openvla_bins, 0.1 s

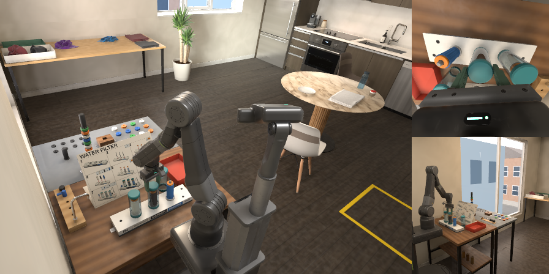R -265 246 1316, -7 83 56, -67 37 -64, 57. Base. Camera 1141, 8 -83 -56

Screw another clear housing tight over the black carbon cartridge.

128 128 128 126 147 141 108 128 128 128
